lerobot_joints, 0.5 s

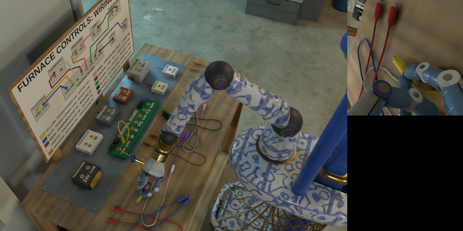R joints -17 47 11 110 99 34 29, 476 378 861, 11 76 -65, -9 -64 -76, 14, tips 0 28 103, 8 3 144, -8 3 143. Torso joints 538. Base. Camera 125 877 2071, 26 -58 -77, -91 -41 1
{"j1.pos": -17.0, "j2.pos": 46.7, "j3.pos": 10.9, "j4.pos": 110.1, "j5.pos": 98.7, "j6.pos": 33.7, "j7.pos": 29.3, "grip.pos": 10, "thumb_x.pos": 0.0, "thumb_y.pos": 28.5, "thumb_z.pos": 102.6, "index_x.pos": 7.8, "index_y.pos": 3.3, "index_z.pos": 143.7, "middle_x.pos": -7.7, "middle_y.pos": 3.4, "middle_z.pos": 143.2, "t1.pos": 537.7, "forward.pos": 0.0, "left.pos": 0.0, "turn_left.pos": 0.0}

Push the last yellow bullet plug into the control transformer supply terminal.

{"j1.pos": -20.5, "j2.pos": 38.2, "j3.pos": 9.9, "j4.pos": 108.5, "j5.pos": 91.0, "j6.pos": 25.4, "j7.pos": 44.6, "grip.pos": 0, "thumb_x.pos": 0.0, "thumb_y.pos": 28.4, "thumb_z.pos": 102.6, "index_x.pos": -3.4, "index_y.pos": 3.0, "index_z.pos": 138.2, "middle_x.pos": 3.7, "middle_y.pos": 2.3, "middle_z.pos": 137.1, "t1.pos": 537.6, "forward.pos": 0.0, "left.pos": -0.1, "turn_left.pos": 0.0}
